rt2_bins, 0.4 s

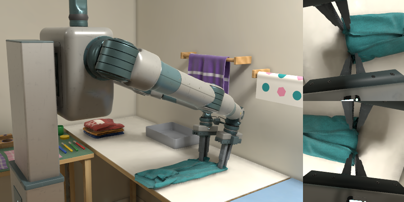R 721 -49 16, -16 9 -98, 99 1 -16, 13. L 708 70 16, -15 -9 -98, -99 0 15, 13. Base. Camera -386 -1113 631, 54 82 -20, 83 -55 1

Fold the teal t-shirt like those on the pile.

0 124 128 127 128 128 128 244 124 128 128 128 127 128 242 128 128 128
